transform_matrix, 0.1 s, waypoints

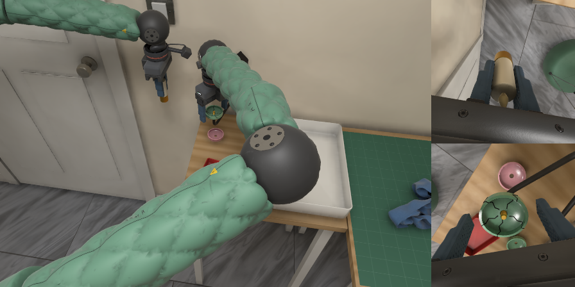R 863 -322 149, 0 0 -100, 90 -43 0, 84. L 825 -162 219, 0 0 -100, -98 -19 0, 24. Camera 164 -612 852, 61 25 -75, 38 -93 0
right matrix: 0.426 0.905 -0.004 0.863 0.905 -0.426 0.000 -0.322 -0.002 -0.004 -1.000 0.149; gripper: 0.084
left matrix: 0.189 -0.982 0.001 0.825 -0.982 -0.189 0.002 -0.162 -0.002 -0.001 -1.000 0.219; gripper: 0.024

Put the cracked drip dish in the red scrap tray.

right matrix: 0.426 0.905 -0.004 0.863 0.905 -0.426 0.000 -0.322 -0.002 -0.004 -1.000 0.148; gripper: 0.054
left matrix: 0.199 -0.980 -0.001 0.826 -0.980 -0.199 0.003 -0.163 -0.003 0.000 -1.000 0.220; gripper: 0.019
